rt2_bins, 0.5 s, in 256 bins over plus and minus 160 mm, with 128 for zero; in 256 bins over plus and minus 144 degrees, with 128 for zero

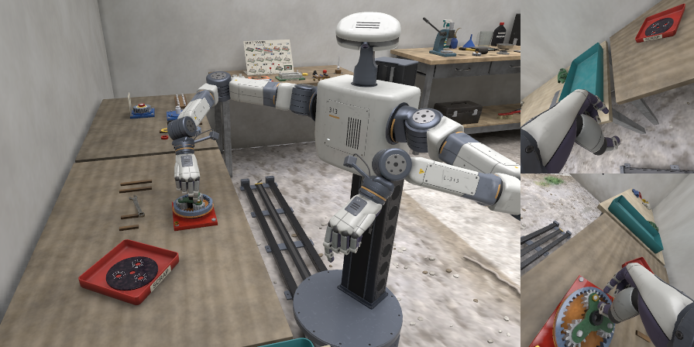R 523 -280 91, 0 -1 -100, 47 88 -1, 9, tips 15 29 124, 15 64 125, 6 44 74, -10 40 66, -21 39 60. L 494 276 164, 0 0 -100, -99 17 0, 32, tips 15 -14 124, 15 -79 126, 6 -43 74, -9 -40 66, -21 -39 60. Base. Camera 1109 682 705, -61 -67 -44, -74 67 -1

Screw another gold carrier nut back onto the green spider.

0 179 129 112 128 128 165 229 128 128 128 128 128 128 128 128 128 128 128 128 128 128 128 128 128 128 128 128 128 170 128 128 128 128 128 128 128 128 128 128 128 128 128 128 128 128 128 128
